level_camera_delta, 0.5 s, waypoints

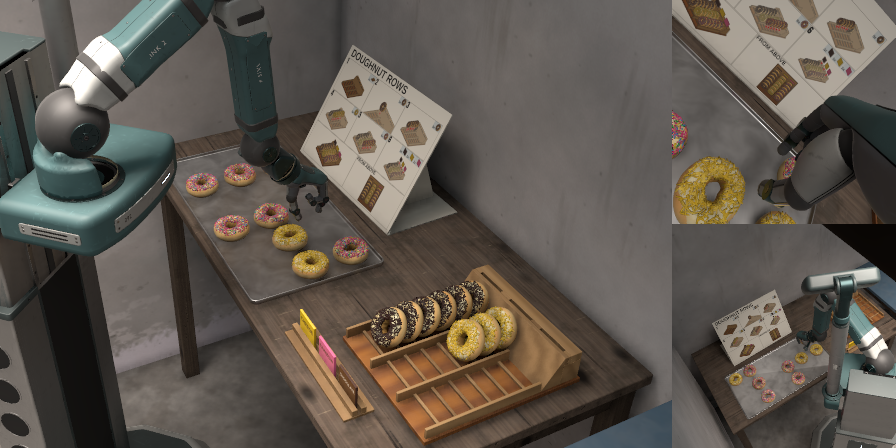R -48 1025 1519, 1 100 5, 84 -3 54, 21, tips 15 22 124, 15 72 126, 6 44 74. Base. Camera 1903, 1 57 82, 100 -1 0

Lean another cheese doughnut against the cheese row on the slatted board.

R480502526494486500499t500499500i500499500m500500500 B500500500
